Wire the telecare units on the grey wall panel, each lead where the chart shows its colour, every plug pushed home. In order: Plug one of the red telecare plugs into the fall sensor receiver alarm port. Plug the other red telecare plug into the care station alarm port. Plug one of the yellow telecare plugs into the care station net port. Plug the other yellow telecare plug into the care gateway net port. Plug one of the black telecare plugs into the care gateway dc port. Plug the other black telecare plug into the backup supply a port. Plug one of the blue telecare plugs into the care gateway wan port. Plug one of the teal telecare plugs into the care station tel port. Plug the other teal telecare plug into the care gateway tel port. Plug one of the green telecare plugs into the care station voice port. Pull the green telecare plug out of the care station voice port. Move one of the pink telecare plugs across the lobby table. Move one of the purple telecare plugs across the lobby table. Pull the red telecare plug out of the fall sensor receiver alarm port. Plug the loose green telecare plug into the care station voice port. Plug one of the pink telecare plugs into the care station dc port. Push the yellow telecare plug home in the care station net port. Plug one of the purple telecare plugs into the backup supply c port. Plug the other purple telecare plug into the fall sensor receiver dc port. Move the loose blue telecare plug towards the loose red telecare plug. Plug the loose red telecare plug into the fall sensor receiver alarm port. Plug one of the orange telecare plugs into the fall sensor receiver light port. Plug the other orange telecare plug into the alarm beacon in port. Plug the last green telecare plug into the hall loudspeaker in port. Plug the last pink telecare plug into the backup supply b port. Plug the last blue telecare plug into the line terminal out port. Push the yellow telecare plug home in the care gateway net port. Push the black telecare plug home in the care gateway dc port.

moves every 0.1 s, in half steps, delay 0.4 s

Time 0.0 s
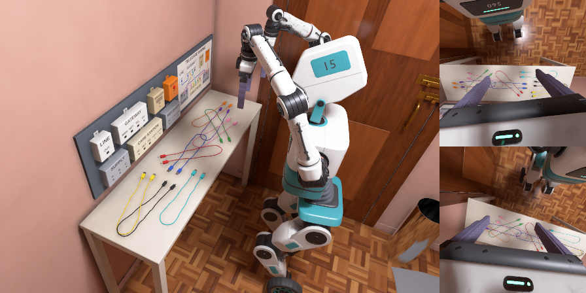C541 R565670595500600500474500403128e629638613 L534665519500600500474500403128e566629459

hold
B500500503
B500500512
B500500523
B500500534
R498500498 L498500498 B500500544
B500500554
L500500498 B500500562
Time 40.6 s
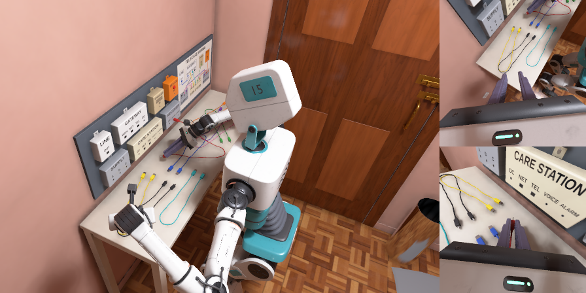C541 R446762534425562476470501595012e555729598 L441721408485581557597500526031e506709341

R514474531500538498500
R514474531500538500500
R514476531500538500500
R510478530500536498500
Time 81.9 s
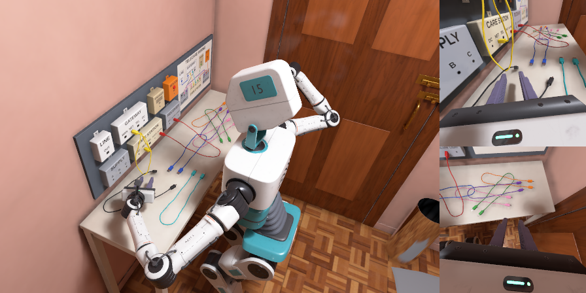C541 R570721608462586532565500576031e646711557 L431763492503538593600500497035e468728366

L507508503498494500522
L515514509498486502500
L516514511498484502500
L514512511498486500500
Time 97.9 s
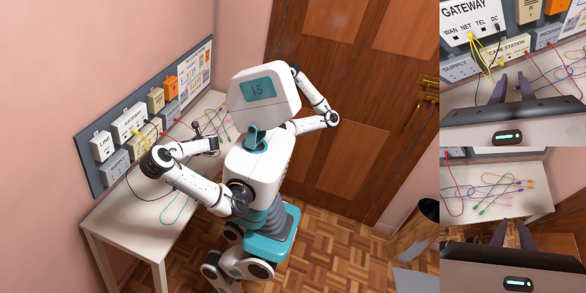C541 R570721608462587532565500576031e646712557 L461728512439557555567500574031e462661418

L493524474498534498500
L495532475498538498500
L495536475498538500500
L493538472498538500500e511564410
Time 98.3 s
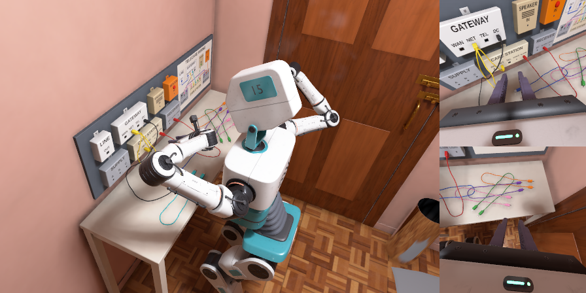C541 R570721608462586532565500576031e646711557 L461720510446557562575500566031e461664402

L493538472498538500500e520556418
L495536473498538500500e521552431
L495536473498538500500e521548445
L493536472498538500500e518542457
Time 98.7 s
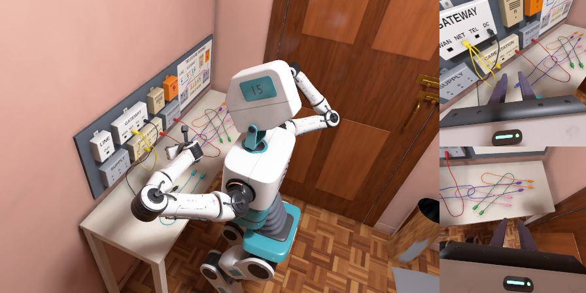C541 R570721608462586532565500576031e646711557 L459727504466559573591500542031e461679381

L493536472498538502500
L493536472498538502500
L495534473498540502500
L495536473500540502500
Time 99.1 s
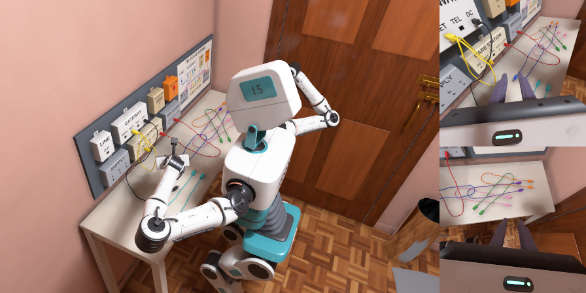C541 R570721608462586532565500576031e646712557 L458735498488560579599499515031e465690368

L495536473500540500500
L495536473498538500500
L497534473498538502500
L497532475498536502500
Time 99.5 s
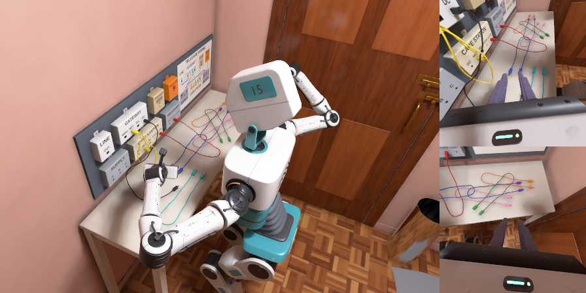C541 R570721608462586532565500576031e646712557 L456742492508561579599500490031e466697365

L496526479500528502500
L498516487500518502500
L499508494500508500500
hold
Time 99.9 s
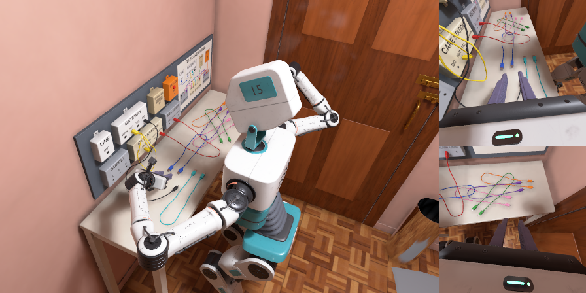C541 R570721608462586532565500576031e646712557 L455750486531561573592500461031e463702368

hold
hold
L514510511498496502500
L528522522498490502500e500496502
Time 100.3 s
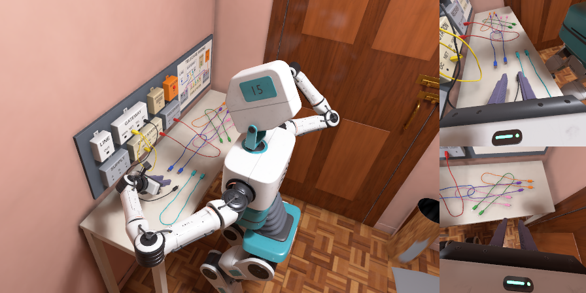C541 R570721608462586533565500576031e646712557 L455754483541561568585500448031e461704371

L537540529500488500500e500496500
L537554529500488500500e495506507
L525562521500492500500
L510562510
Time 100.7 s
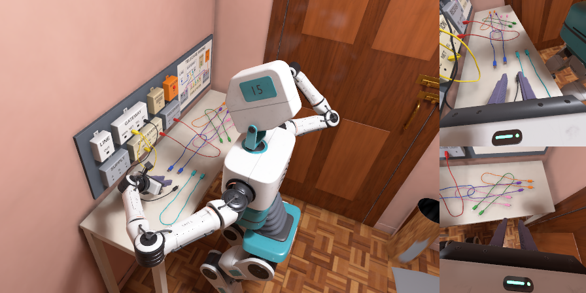C541 R570721608462587533565500576031e646712557 L457755485539562568587500450031e461704371

L502548502
L500528500
L500512500
hold
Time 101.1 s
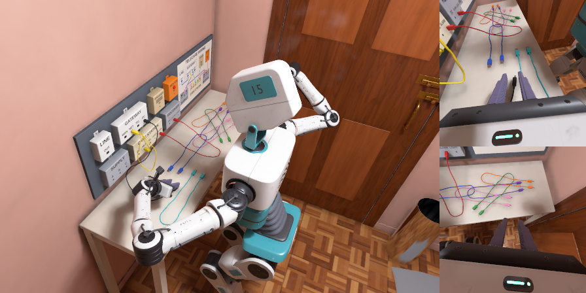C541 R570721608462587532565500576031e646711557 L463768490535562570590500456031e459705372

hold
L500500500500500500469
hold
hold
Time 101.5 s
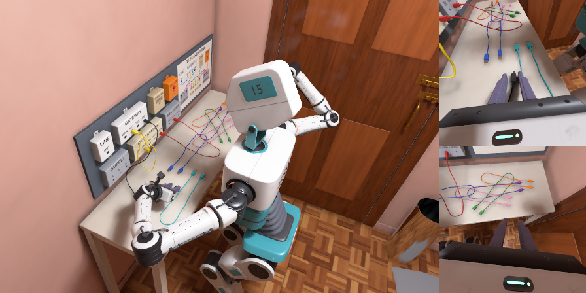C541 R570721608462586533565500576031e646711557 L463773490535562571590500456031e459708373

hold
hold
hold
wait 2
L500488500
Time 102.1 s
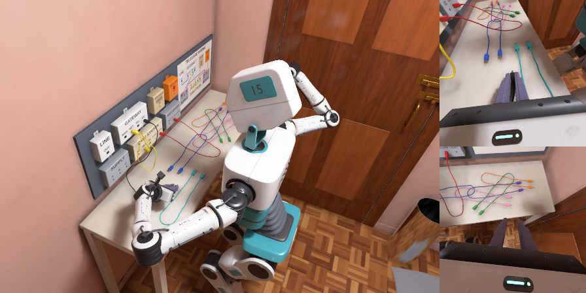C541 R570721608462586533565500576031e646711557 L463773490535562571590500456012e459708373

L500472500
L498456498500496500500
L495444495500492500500
L488442490500482500500
L480446486500474500500
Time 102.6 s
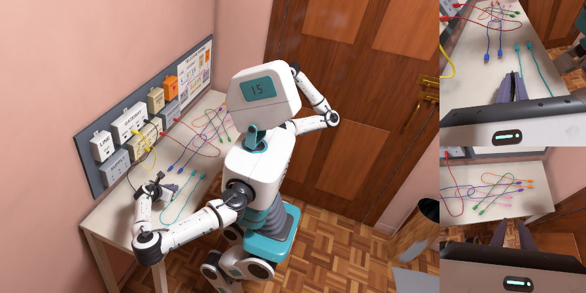C541 R570721608462586533565500576031e646711557 L463771490534562571590500456012e459707373

L477452483500468500500
L475454481500464500500
L474454479500464500500
L474454479500464500500
